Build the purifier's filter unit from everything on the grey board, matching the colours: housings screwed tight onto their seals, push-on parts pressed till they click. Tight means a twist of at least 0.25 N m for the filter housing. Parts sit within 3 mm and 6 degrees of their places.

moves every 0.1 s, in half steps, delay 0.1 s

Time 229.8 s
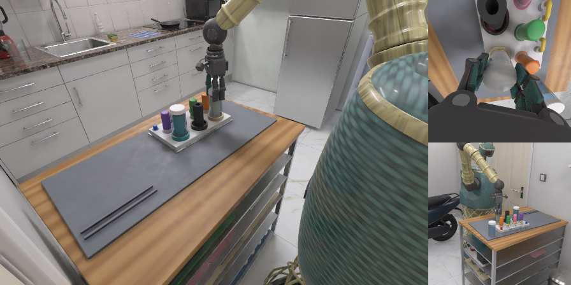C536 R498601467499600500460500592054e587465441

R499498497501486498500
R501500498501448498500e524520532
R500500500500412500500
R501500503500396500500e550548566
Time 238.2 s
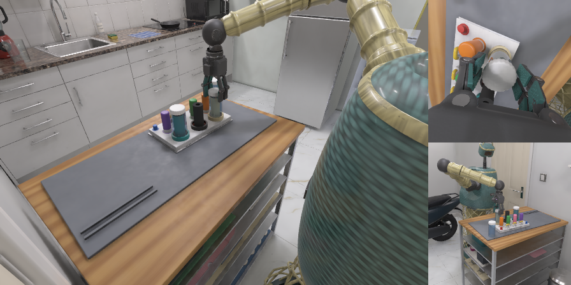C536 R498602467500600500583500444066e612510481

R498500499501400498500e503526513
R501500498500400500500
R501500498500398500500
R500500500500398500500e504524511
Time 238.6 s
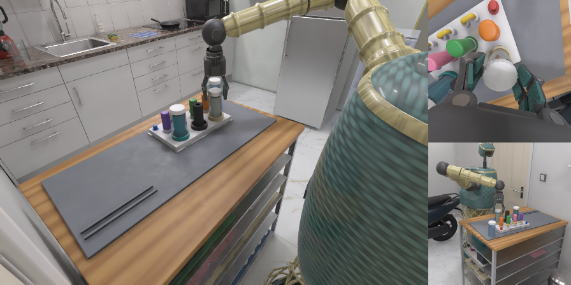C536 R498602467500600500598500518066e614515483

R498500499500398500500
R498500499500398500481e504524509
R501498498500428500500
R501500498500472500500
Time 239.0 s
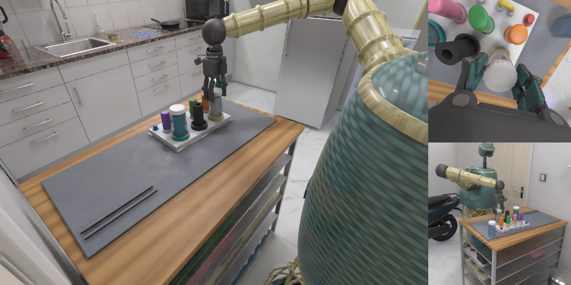C536 R498601467500600500560500580054e614520485

R499500497500524500500
R499500497500570500500
R499500497500596500492e496484494
R499500497500602500500
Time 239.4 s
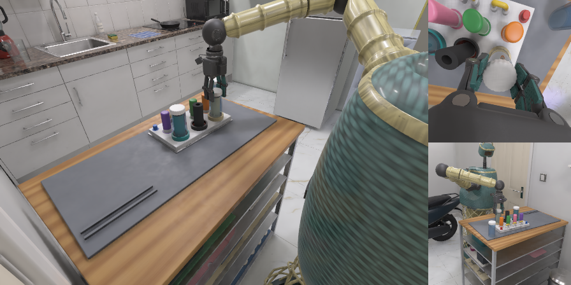C536 R498601467500600500580500561054e614519485

R499500497500600500500
R499500497500600500500e496480491
R499500497500600500500
R499500497500602500500e496478491
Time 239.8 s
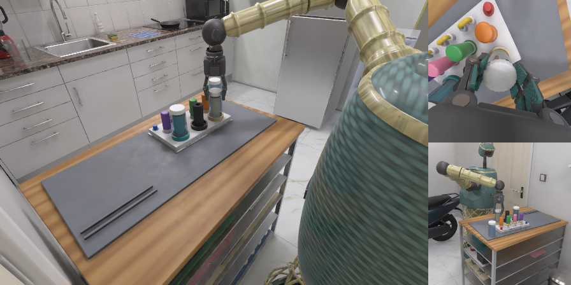C536 R498602467500600500599500489054e613515483

R499500497500602500500
R499500497500598500500
R499500497500598500500e497474487
R499500497500598500500
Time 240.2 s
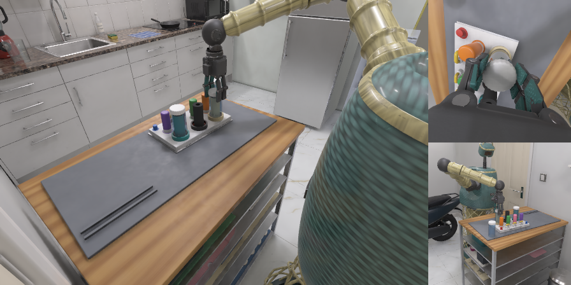C536 R498602467500600500565500424054e612509480

R499500497500600500500e492472485
R499500497500600500500
R499500497500600500500e491468482
R499500497500600500500
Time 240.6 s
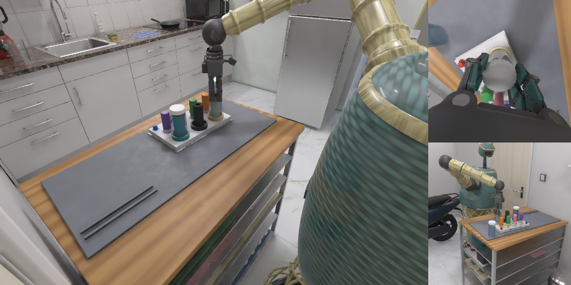C536 R498602467500600500495500400054e610503477

R499500497500600500500e488462476
R499500497500598500500
R499500497500600500500e485460472
R499500497500600500500
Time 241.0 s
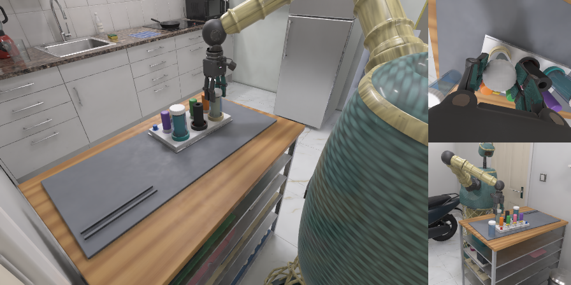C536 R498602467500600500428500431054e607494472

R499500497500584500500e482464473
R499500497500562500500
R499500497500546500500
R499500497500542500500e490482484
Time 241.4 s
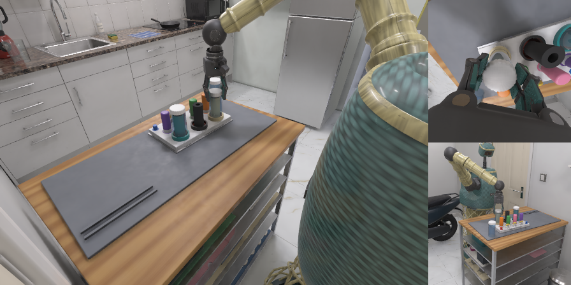C536 R498602467500600500402500481054e604487466

R499500497500542500500
R499500497500544500500
R499500497500544500500e487480482
R499500497500544500500
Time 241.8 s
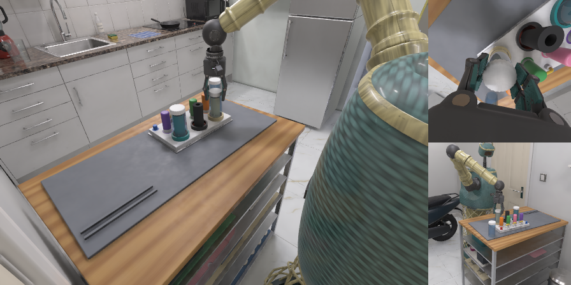C536 R498602467500600500401500512054e601482462

R500500500500492500500
hold
hold
hold
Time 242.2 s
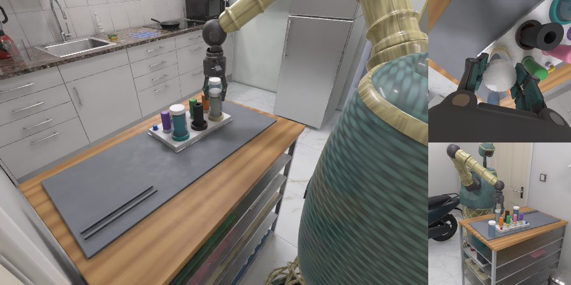C536 R498602467500600500401500514054e600481461

hold
R499498497500502500500
R499498497500506500500
R499498497500508500500
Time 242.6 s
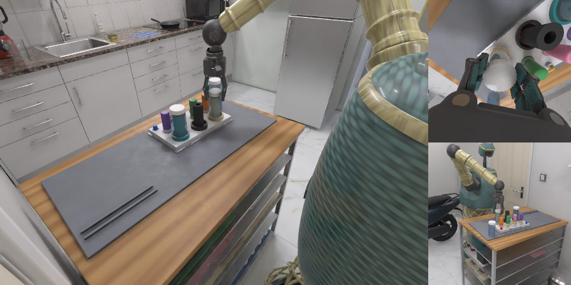C536 R498602467500600500401500514054e600481461

R499498497500512500500
hold
hold
R500500500500500500500
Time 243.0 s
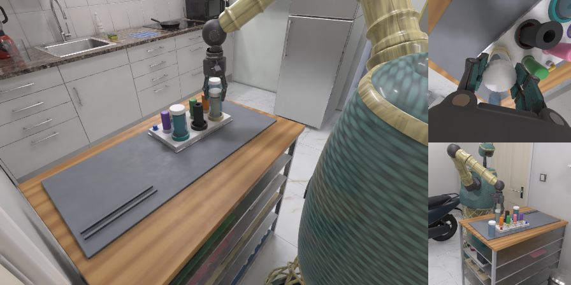C536 R498602467500600500401500517054e600480460

R500500500500494500510
Re507508508
R500500500500496500500
hold
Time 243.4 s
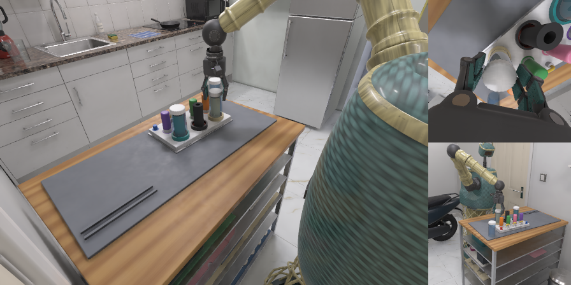C536 R498602467500600500401500514064e600481461

R499496497
R499486497500508500500
R500472500500512500500
R499452511500504500500
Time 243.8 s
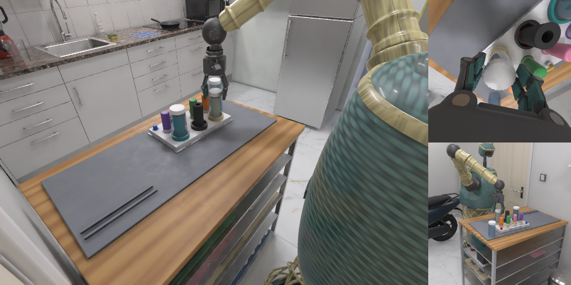C536 R498600467500600500401500517064e601481460

R499436524500494500500e530496499
R499438551500482500500e533514515
R498450580500472500510e528528525
R498470593500466500500e516536531
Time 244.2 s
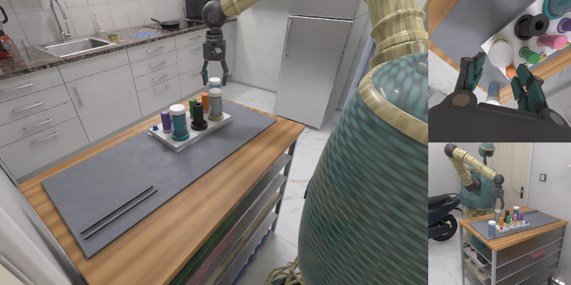C536 R498588475500600500400500509064e606480460

R498484597501464498500e507540535
R498498597501464498500e500544536
R496508597502464501500e493546535
R496522597502464501500e490546533
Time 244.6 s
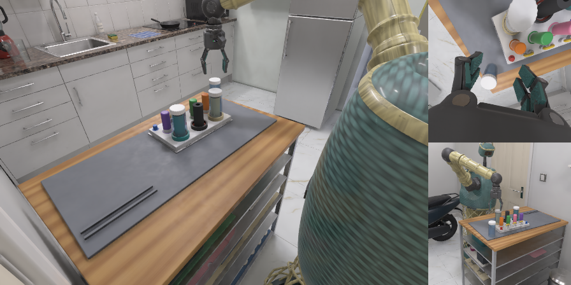C536 R497585496500600499402500482074e608489468

R497532590502466501500e484546532
R498542571503474499500e484542528
R499548547503482499500
R498542521
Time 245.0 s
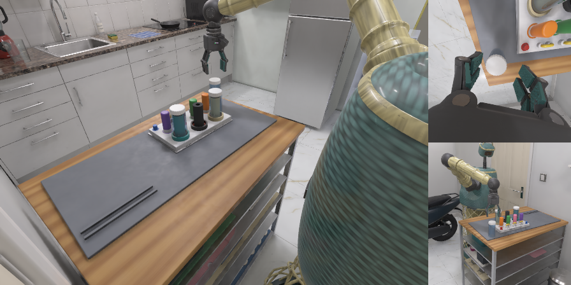C536 R497592514500600499408500461074e606499475

R498528504502498501500
R499512497
hold
R500500500
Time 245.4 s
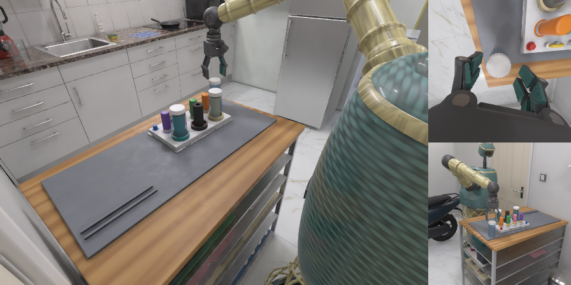C536 R497598516500600500409500458074e604502476

hold
hold
R501506498
R502514501
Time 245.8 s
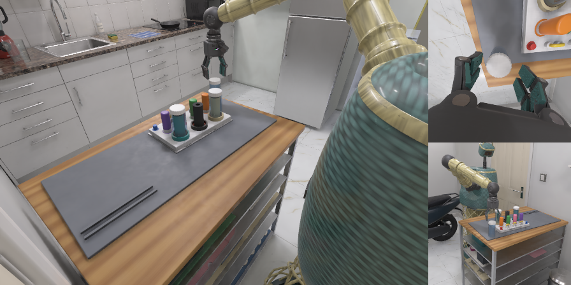C536 R497598516500600500409500459074e604502476

R501526503
R499534502500502500500
R499538497e495516509
R499534497
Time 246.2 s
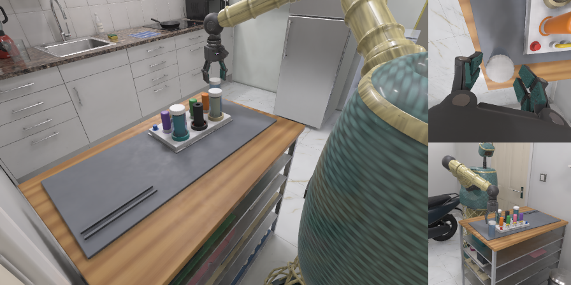C536 R497604516500600500409500459074e603503477

R501526498
R501516498
R499508497
hold
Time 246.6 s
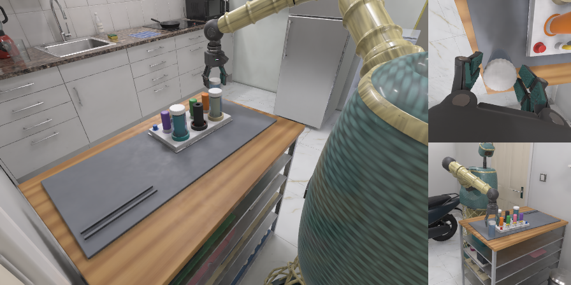C536 R497609516500600500409500459074e602506479

hold
R500498500500500500471
hold
hold
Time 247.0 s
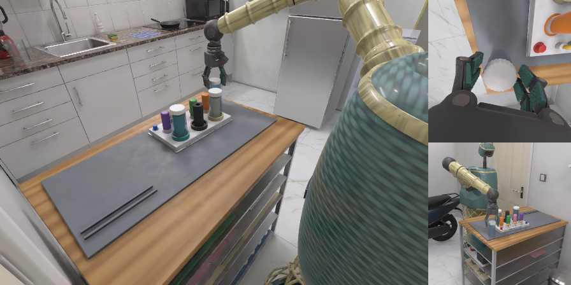C536 R497610516500600500409500459064e602506479

hold
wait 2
R499486497
R500468496
R498444490500496500500
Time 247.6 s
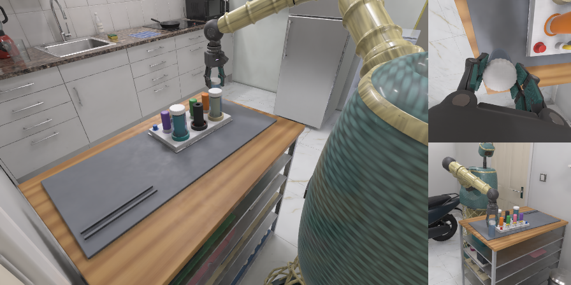C536 R497609516500600500409500459054e602506478

R495424479500494500500e518476487
R490414463500488500500e518472482
R490414450500484500500e515466479
R487416437500480500500e511464479
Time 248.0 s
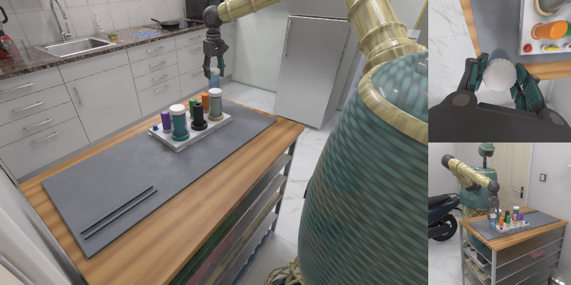C536 R496594512500600500411500455054e605500475

R483420428500476500500e506466479
R481430423501474498500e502470479
R479436418499472497500
R479442413498472499500
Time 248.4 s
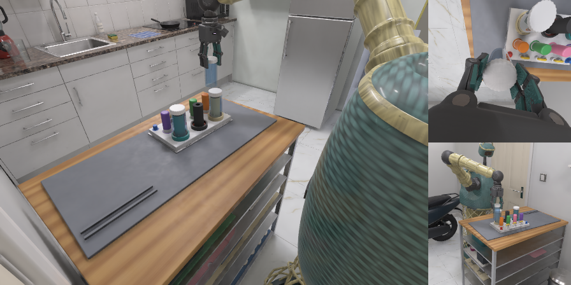C536 R493579500499600501418500442054e607493471

R479448409498472499500e497474480
R478454406500470500500e493478483
R478464406500468500500e488480483
R476474402498466499500e483482485
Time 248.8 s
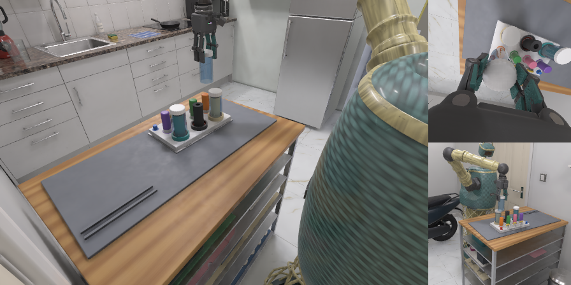C536 R488566478500600501435501424054e606487466

R477484401498466499500e478484486
R477508405497468501500e474490489
R480530416497474501500e471498494
R486550444500482500500e473506504
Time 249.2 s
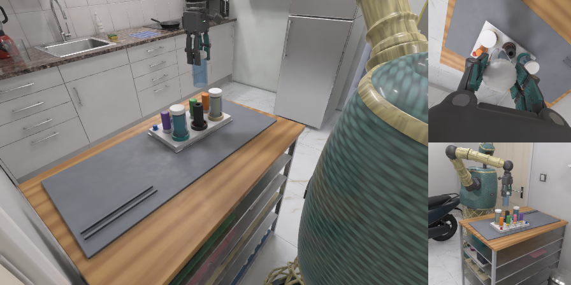C536 R483563457500600501456500410054e601483463

R491558469500490500500
R497550487
R499534497
R501514498499500502500
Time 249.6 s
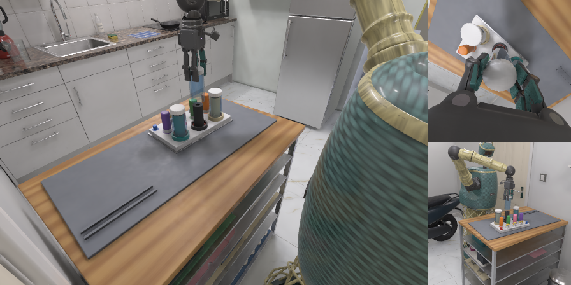C536 R481574449500600500464501407054e596484463

R501502498
hold
hold
R497512501
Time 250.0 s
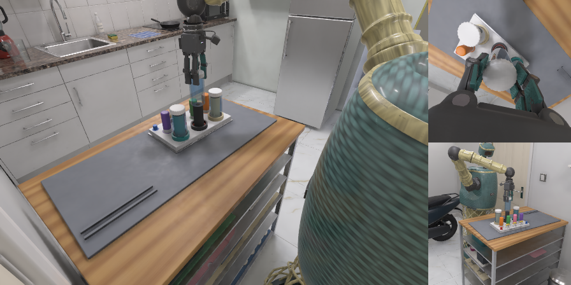C536 R481576449500600500464500407054e596485464

R497528501
R497550501e487518512
R499566502e483524516
R502572501e481524515
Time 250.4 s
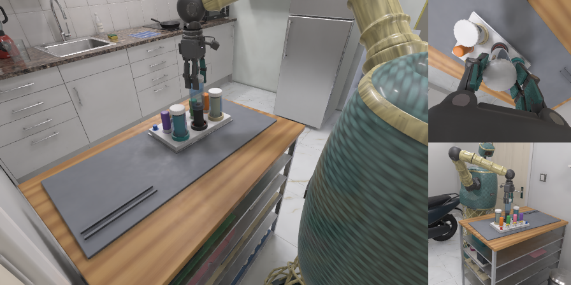C536 R480582449500600500464500407054e594487465

R501566498e480520512
R499548497
R498528499
R501512498
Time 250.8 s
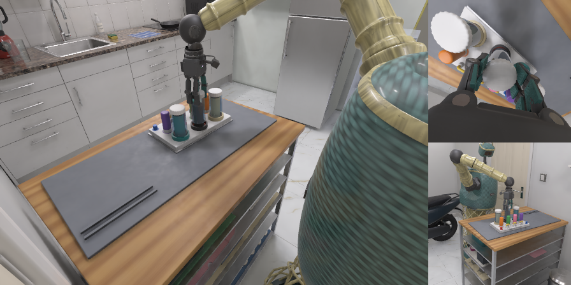C536 R481596449500600500464500407054e590491468

hold
hold
hold
hold
